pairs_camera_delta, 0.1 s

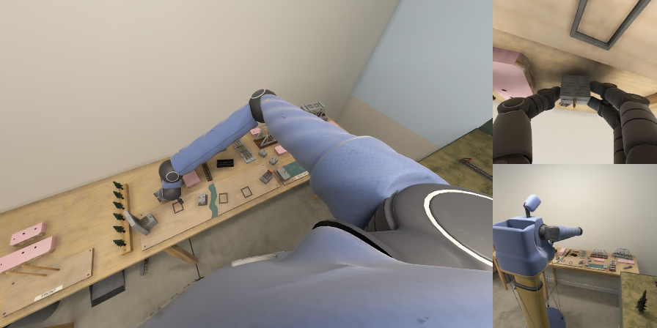R -420 137 899, -45 10 89, -72 55 -43, 42, tips 0 -33 176, 15 32 178, -15 32 178. Base. Head -21 52. Camera 836, 0 -61 -79

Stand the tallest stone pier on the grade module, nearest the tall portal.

position x=+1 y=-10 z=-18 rotation rx=-1.8 ry=-2.9 rz=-5.9 grip=-15 thumb thumb_x=+0 thumb_y=+23 thumb_z=-7 index index_x=+0 index_y=-18 index_z=-5 middle middle_x=+0 middle_y=-19 middle_z=-5 | head pan=+0.1 tilt=+0.0
